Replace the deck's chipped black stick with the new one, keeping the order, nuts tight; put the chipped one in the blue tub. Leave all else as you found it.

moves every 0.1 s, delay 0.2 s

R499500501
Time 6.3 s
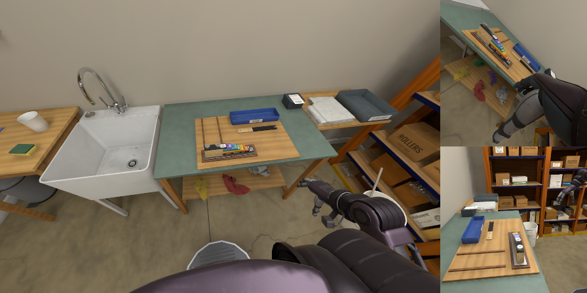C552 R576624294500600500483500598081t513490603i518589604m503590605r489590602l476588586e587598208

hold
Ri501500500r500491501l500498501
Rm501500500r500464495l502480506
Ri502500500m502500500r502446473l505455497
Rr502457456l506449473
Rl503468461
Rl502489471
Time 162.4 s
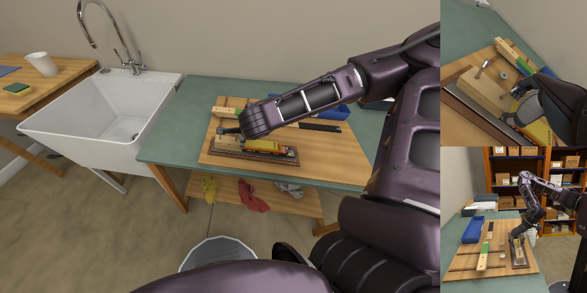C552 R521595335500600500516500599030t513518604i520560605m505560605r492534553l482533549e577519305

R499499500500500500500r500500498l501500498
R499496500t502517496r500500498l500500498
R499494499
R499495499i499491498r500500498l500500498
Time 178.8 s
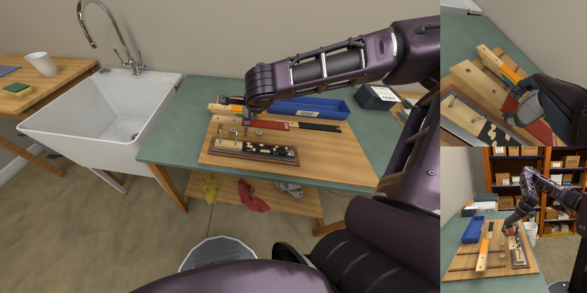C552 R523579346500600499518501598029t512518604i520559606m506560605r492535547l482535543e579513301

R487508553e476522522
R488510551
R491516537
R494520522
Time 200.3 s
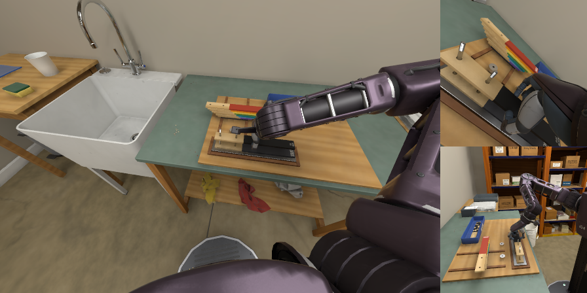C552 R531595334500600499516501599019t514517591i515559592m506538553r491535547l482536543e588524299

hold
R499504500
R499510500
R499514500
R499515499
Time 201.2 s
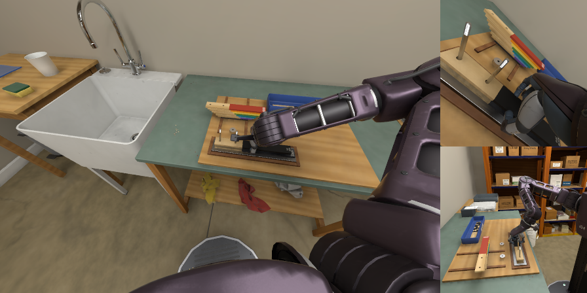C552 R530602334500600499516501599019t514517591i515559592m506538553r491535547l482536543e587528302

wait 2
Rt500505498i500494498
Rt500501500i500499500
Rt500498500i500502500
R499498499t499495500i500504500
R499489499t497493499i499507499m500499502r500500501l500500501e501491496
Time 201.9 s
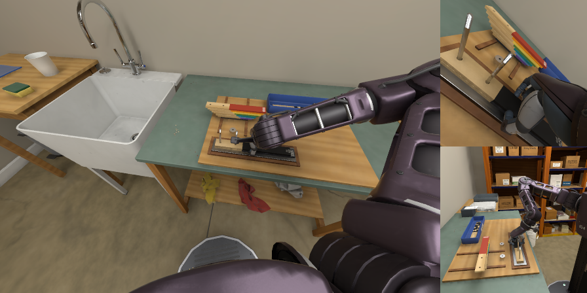C552 R531603334500600499516501599019t514517591i514559592m506538553r491535547l482536543e587529302

R499479500t498495499m500499506r500499505l500498504
R499475500t500499499m500498506r500499504l500499503
R499479499t501501500i500501500m500499506l501498504
R499488499t501502500m500500504r500500502l500500502
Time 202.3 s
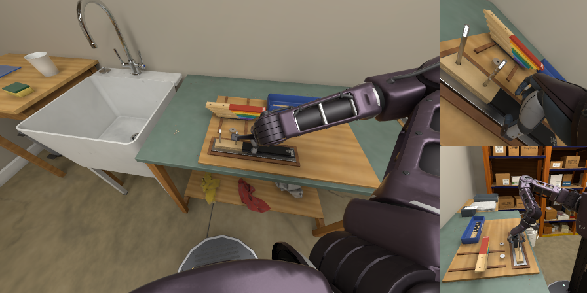C552 R531597334500600499516501599028t512511591i513566592m506537556r491534550l481534545e588524300

Ri500499500l500500502
Rm500501502r500500502
Rr500500502l500500501
hold
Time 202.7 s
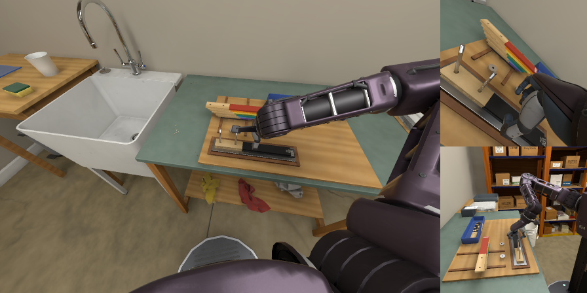C552 R531593334500600499516501599027t513512591i513567592m506536561r491534552l481534548e589523299

Rt500499503i500503504m499500503l501500501
Rt501493510i501510511m499504519r500499501
Rt501485513i503518513m499523537
Rt501480509i504518508m499544537r500500501l500499501
Rt500484503i505508502m500544522
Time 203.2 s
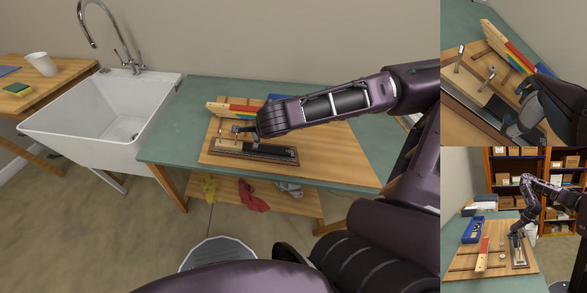C552 R531593334500600499516501599035t514509597i514574600m505537574r491534554l482534549e589523299

Rt498491500i504504499m502533506
hold
Rm501507500
R499497499t500502500i501502499m501500500l501500500
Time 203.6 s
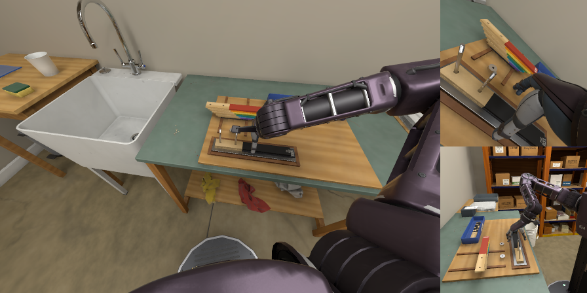C552 R531593334500600499516501599081t514490603i518585606m504583605r491534555l482533550e589523299

R499485499m500499500
R498471501
R496464510e497480491
R492466521e491481497
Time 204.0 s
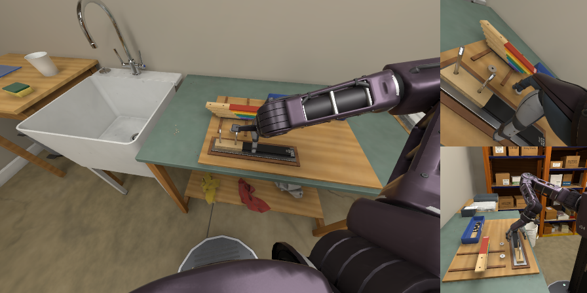C552 R530589334500600499516501599081t513492603i520584606m505588605r491534555l482533550e590520297

R487479534e483489508
R484494545e476497518
R483504550
R483507550
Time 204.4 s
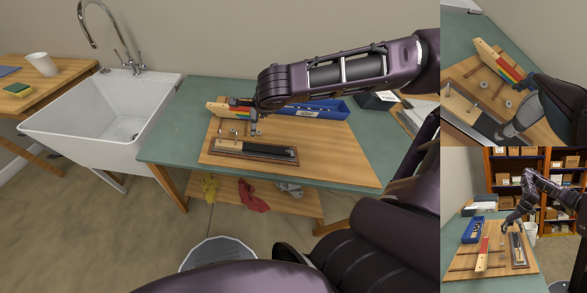C552 R527578343500600499516501599081t513492603i520584606m505588605r491534555l482533550e586515297

R483507550
R483508549502501499500e468510521
R484509545e468511519
R486510538e472513516
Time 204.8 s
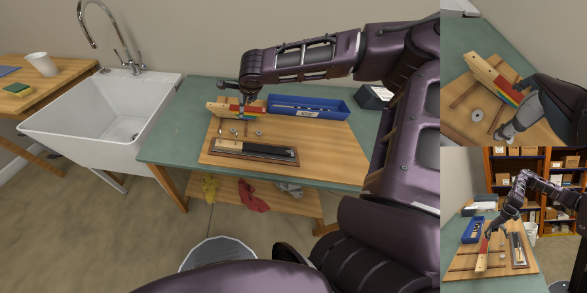C552 R521580364500600498516502599081t513492603i520584606m505588605r491534555l482533550e573518307

R491514524e482513511
R496517510
R499512502
hold
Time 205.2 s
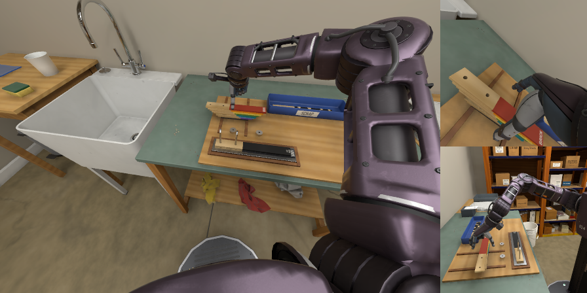C552 R515585380501600499517501599081t513492603i520584606m505588605r491534555l482533550e561523314

hold
hold
R500505499500499500500t500516501i500491499m500488500
R500509498e504509502
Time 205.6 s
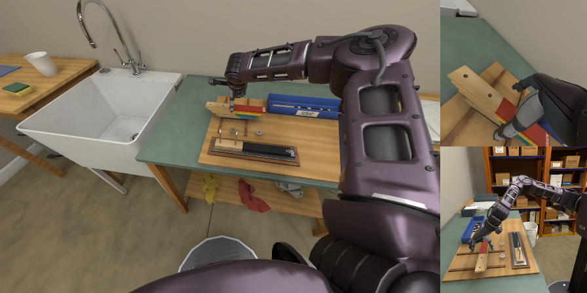C552 R515588380501600500517500599081t513492603i520584606m505588605r491534555l482533550e561524315

R499509498t500515501i500492499m500488500e505511502
R499506499t500512500i500490499m500488500e503509502
Rt500513500i500487500m500488500
Rt500512500i500488500m500488500
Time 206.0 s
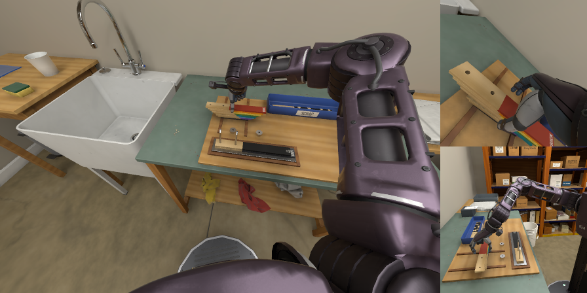C552 R515591380501600500516500599057t513506604i520575605m505576605r491534555l482533550e562527315

Rt500510500i500488500m500488500
Rt500510500i500488500m500488500
Rt500502499i500499500m500500499
Rt501510497i499499499m500499498r500500499l500500499
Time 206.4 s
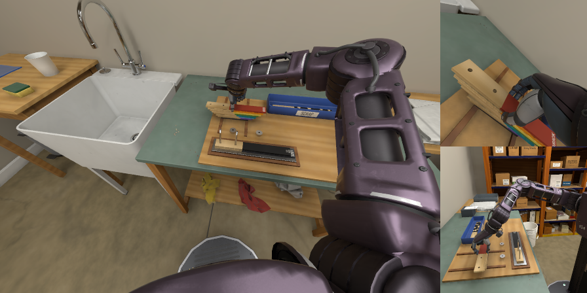C552 R515592380500600500516500599031t513518605i520561606m505561606r491534555l482533550e562528315

Rt502517495i499497498m500497497r500500497l500500498
R499498499t502517495i499493498m500494498
R499491499i499490498m500491498l501500498
R500482496r500500498l501500498
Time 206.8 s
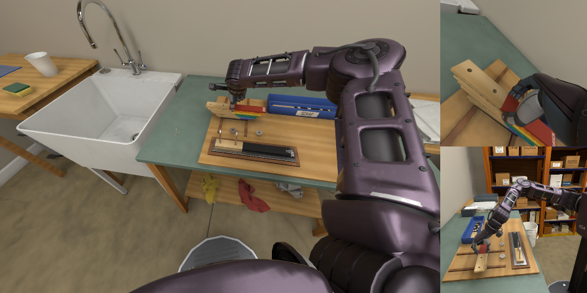C552 R515592380501600500516500599030t513520604i520562605m505562605r491534553l482533548e562528315

R503477483r500500498
R506476468t501515496r500500498l500500498
R509480457e527482482
R510484451t501516496i499492498r500500498l500500498e526480479
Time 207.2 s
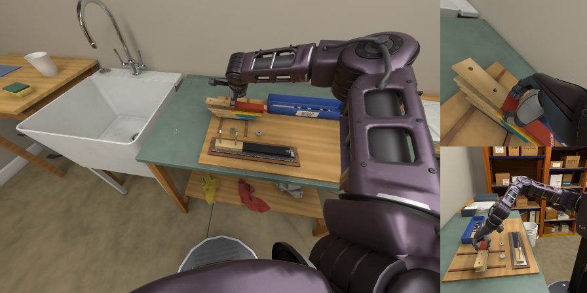C552 R516586377501600500516500599029t513520604i520562605m506561605r492534551l483533547e565525313

R511488449e525482478
R511489448e525488479
R511492449r500501498l500501499e523490480
R510496451e519489480
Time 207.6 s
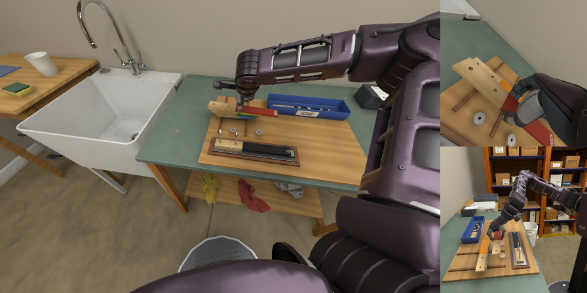C552 R520579358500600501516499599029t513520604i519561605m506561605r492533549l482533544e576517305

R508499458e513488482
R506500469e507488486
R503500483e503492492
Re501497497
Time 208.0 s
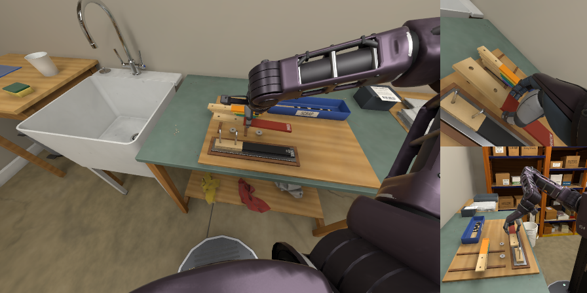C552 R525577339500600501516499599029t513520604i519561605m506561605r492534548l482534544e583513297

hold
hold
R498503498500500499500
R498505498499499497500
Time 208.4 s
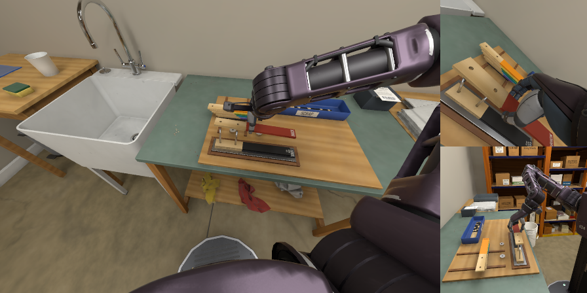C552 R526577335500600500516500599029t513520604i519561605m506561605r492534548l482534543e584511295

R498506498499499496500
R498505499
R499504499500500498500
R499504499
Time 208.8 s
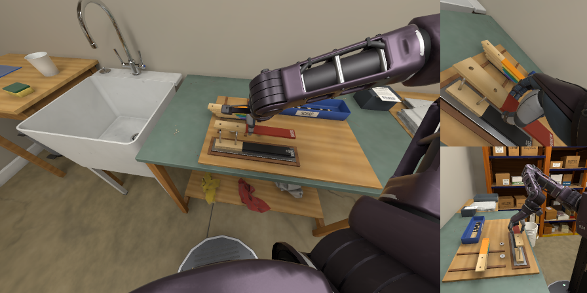C552 R525579334504600499515500599029t513520604i519561605m506561605r492534548l482534543e582510297

R499505499
R499507499
R499508499
R499507499
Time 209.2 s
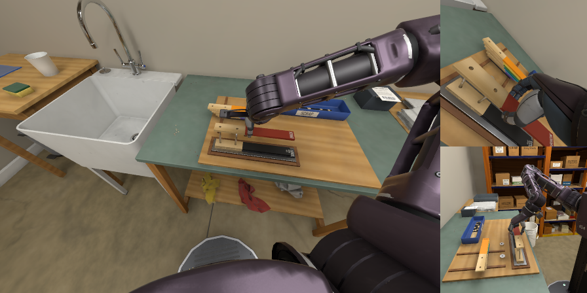C552 R525581334505600499515500599029t513520604i519561605m506561605r492534548l482534543e581511298

R499504499
hold
hold
hold
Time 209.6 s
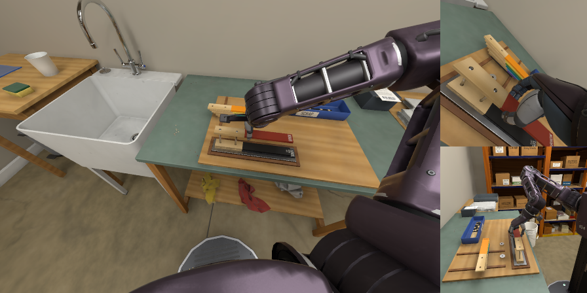C552 R525584334505600499516500599029t513520604i519561605m506561605r492534548l482534543e581513299

R500506500
R500513500
R499518499t500515497i500492499r500501500l500501499
R499517499e497507506
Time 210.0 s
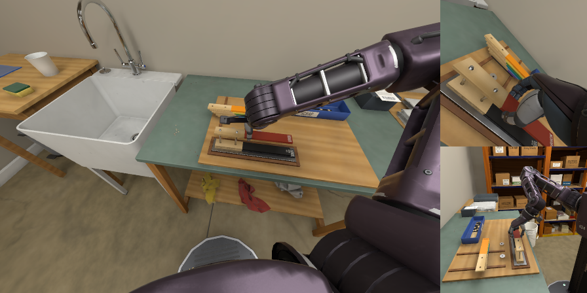C552 R525587334505600499515500599029t513520604i519561605m506561605r492534548l482534543e581514301

R499510499e498503503
R499503499500499500500e500501501
Rt501516496r499501499
hold
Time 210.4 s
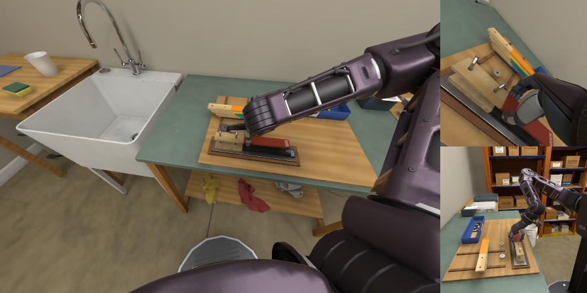C552 R525591334505600499515500599029t513519605i520561605m506561605r492535548l482535543e579516302

R499500499
R499504499500501501500
R499508499
R499512500
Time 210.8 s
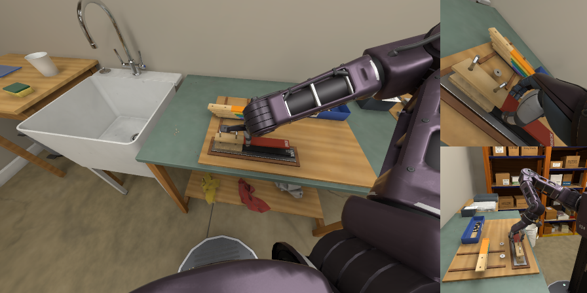C552 R525592334505600499515501599029t513519605i520561605m506561605r491536547l482535543e580517303

R499513500
R499511500
R499509499
hold
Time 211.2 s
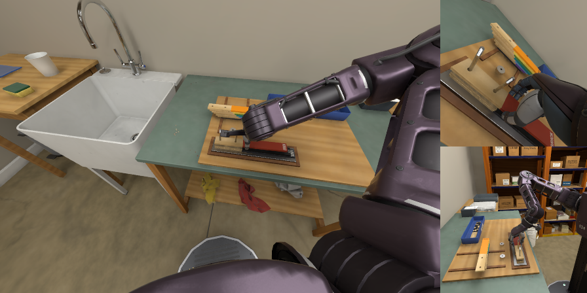C552 R525597334504600499516501599029t513519605i520561605m506561605r491536547l482535543e579519304

hold
hold
R500500499t501508498i500496499m499496498
R500497499t499500500i500499500m500499500
R499484499t500498500i500502500m500502500
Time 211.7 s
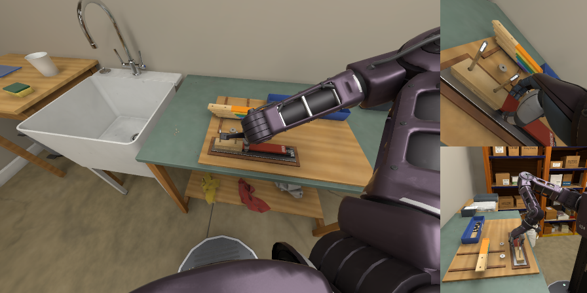C552 R525599334504600499516501599029t513519605i520561605m506561605r491536547l482535543e579521305

R499468500t500496500i500504500m500504500e505480486
R498455502t500489500i500511500m500511500r500500501l500500501e506473481
R497452508t500478500i500521500m500521500r501497503l501497503e504476482
R493467526t500477499i500521499m500522500r500498505l500499504e497486494
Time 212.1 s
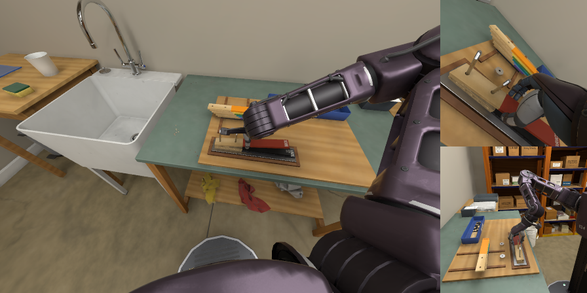C552 R525590334504600499516500599036t513516605i520564605m505564605r491536547l481535543e580514300

R490486544500500501500r500499503l501499505e487498508
R488501553r500500502l500500504
R487507554501500502500m500501500r500501503l501499503
R487510553
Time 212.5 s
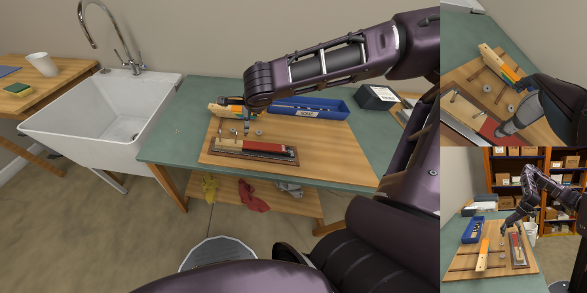C552 R523578345504600498516501599081t512493604i520586605m506586605r491534551l482534546e578511300

R488511552502500502500r500500503e480525522
R489513548l500500501e479525520
R491515543e477522518
R493517528501500501500e483517513
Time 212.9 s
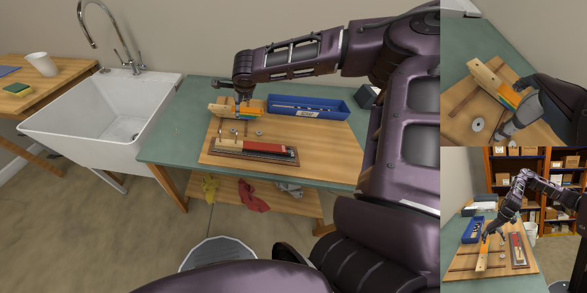C552 R518582370501600499516501599081t512491604i520587604m505588605r492534554l482533550e567520311

R496518512
R499513502
hold
hold
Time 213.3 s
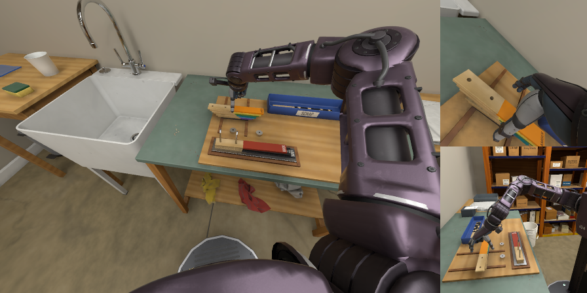C552 R515589380500600499516501599081t512491604i520587604m505587605r492534555l482533550e562525314

hold
R499504499t500514501i499485501m500488500
R499507498t500515501
R499508498i500487500m500489500
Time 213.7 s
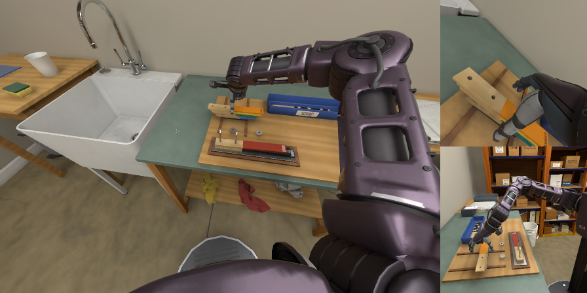C552 R515590380500600500516500599081t512492604i520587605m505587605r492534555l482533550e562526315

R499506499t500509500i500489500m500488500
Rt500511500i500488500m500488500e502508502
R499500499t500512500i500488500m500488500
Rt500510500i500488500m500488500
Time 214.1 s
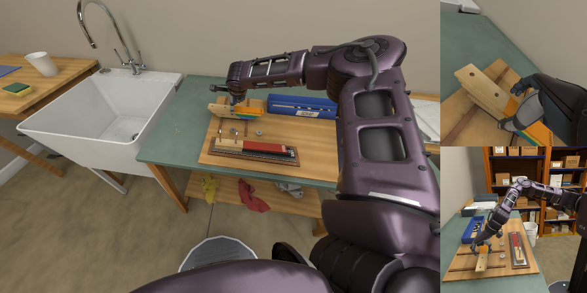C552 R515593380500600499516501599053t513507605i520570605m505573606r492534555l482533550e562527315

Rt500510500i500489500m500487500
Rt500502499i500498499m500499499
Rt501509497i499497498m500500498r500500499l500500499
Rt502517495i499495497m499498497r500500497l501500498
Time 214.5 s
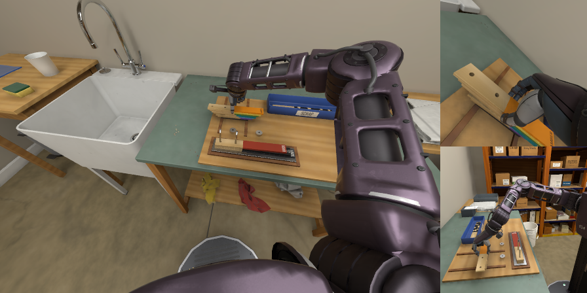C552 R515594380500600500516500599031t512515605i520558606m506559606r492534555l482533550e562529316

R499499499t502517496i499493498m499495498
Rt502516497i499490498m500492498l501500498
R499497499i499489498m500492498r500500498l501500498
R499490499r500500498
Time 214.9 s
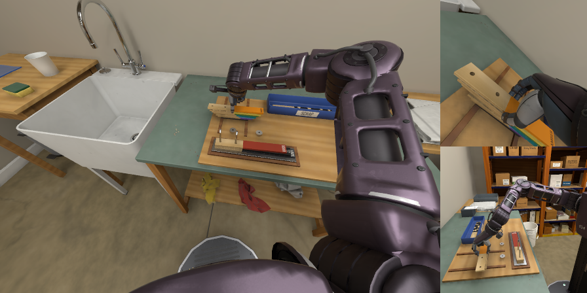C552 R515594380500600500516500599030t513518604i520560605m505560605r492534553l482533549e562529316

R500482496r500500498l500500498
R502477483
R505475469m500494498r500500498l500500498
R507478458
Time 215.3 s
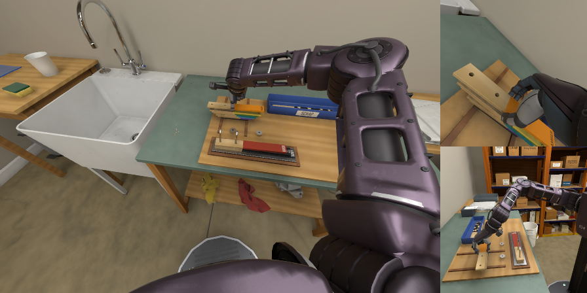C552 R516589379500600500516500599029t513517604i520559605m505559605r492534551l483533546e565526314

R508482452500501500500e523480481
R508485449r500501498l500501499e522481480
R508486448e522485480
R509490449e520486480
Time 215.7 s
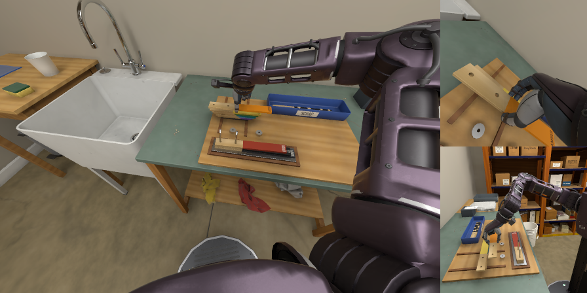C552 R519580362499600501516499599029t513517604i520558605m506559605r492534549l482533545e575518306

R509495449e515483479
R506498458e509484483
R504500469e506490488
R502501483
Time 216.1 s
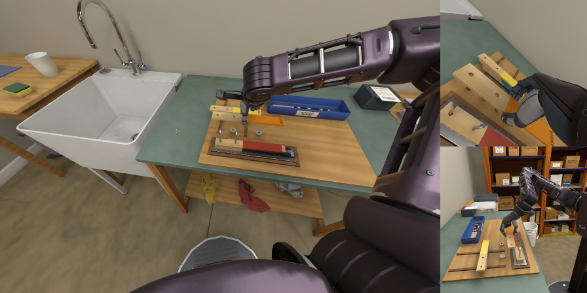C552 R522577341499600501517499599029t513517604i520558605m506559605r492534548l482534544e581511298

Rt502517496r499501499l500501499
hold
hold
R499504499499501500500
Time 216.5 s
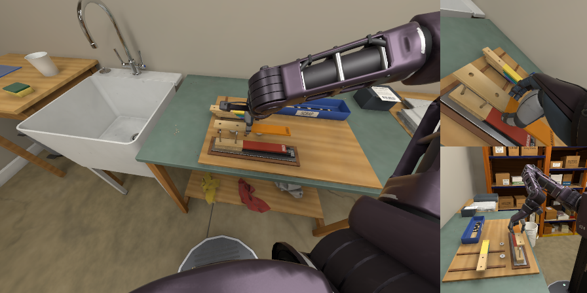C552 R523577335500600500517500599029t513517604i520558605m506559605r492535547l482534544e582510297

R500507499
R500508500500501500500
R499507500
R499507499
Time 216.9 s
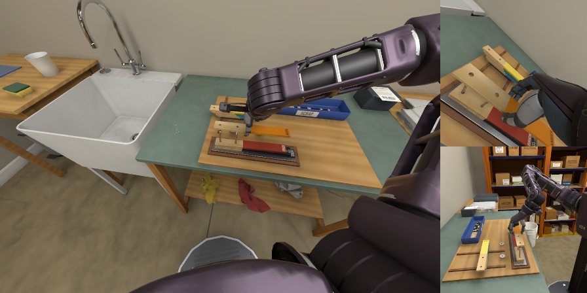C552 R524579335500600499518501598029t513517604i520558605m506559605r491535547l482535543e582511297

R499507499
R499507500
R499507500
R499504499
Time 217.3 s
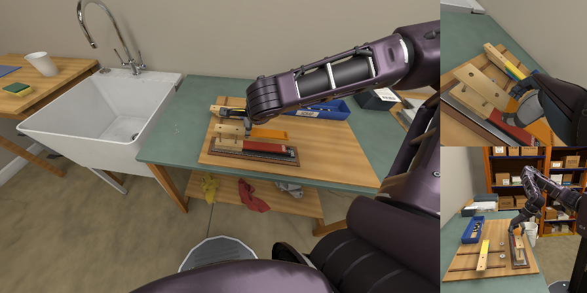C552 R524582335499600499518501598029t513517604i520558605m506559605r491535547l482535543e582513299

hold
hold
hold
R500506500
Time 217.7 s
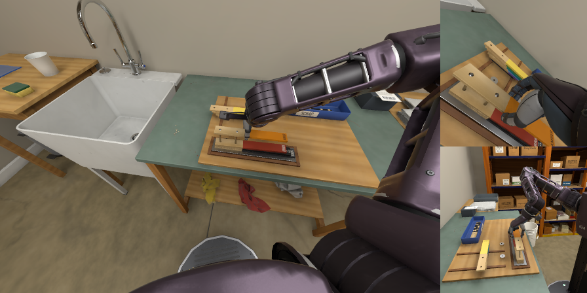C552 R524584335499600499518501598029t513517604i520558605m506559605r491535547l482535543e581514300

R500512500
R499515499
R499514499
R499509499
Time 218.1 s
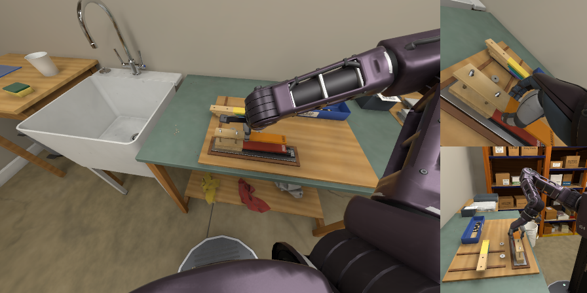C552 R524587335499600499518501598029t513517604i520558605m506559605r491535547l482535543e581515301

hold
hold
hold
R499507499e498501502
R499514499e497505505
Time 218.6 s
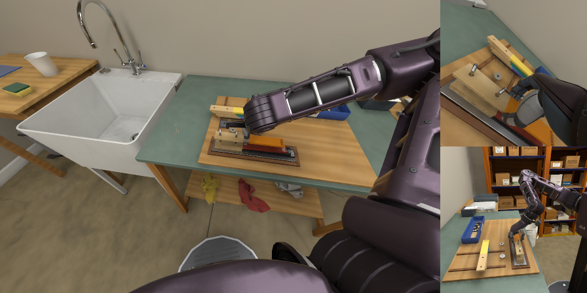C552 R524590335499600499518501598029t513517604i520558605m506559605r491535547l482535543e581518302

R499515499e498508506
R499513499e499508505
R499508499e499505503
Re500502501
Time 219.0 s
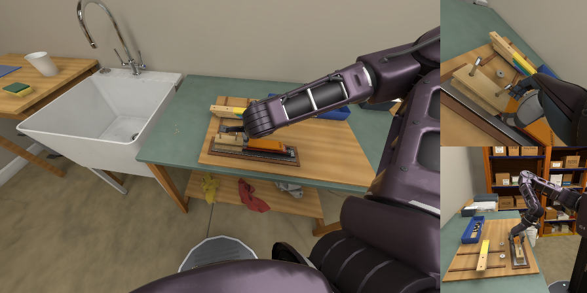C552 R524595335499600499518501598029t513517604i520558605m506559605r491535547l482535543e580519304

Rt503517496m499495499r500501500
hold
Rt502513497i499492498m500496499
Rt500504500i499497500m500499500
